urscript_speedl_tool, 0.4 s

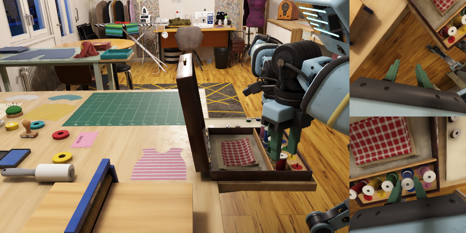R 312 452 907, -1 100 1, 6 -1 100, 30. L 234 341 571, 0 100 1, 88 0 48, 42. Base. Camera 523, -1 40 92, 100 3 0

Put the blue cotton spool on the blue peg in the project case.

speedl(in_tool([0.000, 0.000, 0.024, 0.00, 0.00, 0.00]), a=5) # right
rq_move(197) # right
speedl(in_tool([0.000, 0.000, 0.000, 0.00, 0.00, 0.00]), a=5) # left
rq_move(157) # left
set_base([0.000, 0.000, 0.000])
